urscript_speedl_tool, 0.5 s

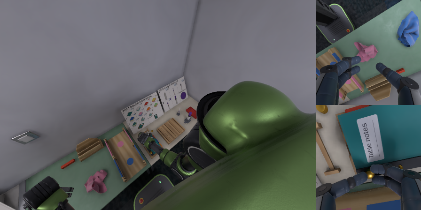R -135 1013 377, 0 100 0, 51 0 -86, 6, tips 0 -10 126, 12 12 131, -12 13 131. L -498 730 -1, 0 100 0, -100 0 -6, 32, tips 0 25 145, 12 -24 147, -12 -24 147. Base. Head -39 50. Camera 1814, 0 77 64, 100 0 0

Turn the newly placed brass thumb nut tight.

speedl(in_tool([0.003, 0.000, -0.001, 0.01, 0.00, 1.39]), a=5) # right
rq_move(255) # right
set_thumb([0.000, -0.005, 0.006]) # right
set_index([0.000, 0.000, 0.000]) # right
set_middle([0.000, -0.003, -0.003]) # right
speedl(in_tool([0.000, -0.001, 0.000, 0.00, 0.00, 0.00]), a=5) # left
rq_move(191) # left
set_thumb([0.000, 0.000, 0.000]) # left
set_index([0.000, 0.000, 0.000]) # left
set_middle([0.000, 0.000, 0.000]) # left
set_base([0.000, 0.000, 0.000])
set_head([0.00, 0.00])
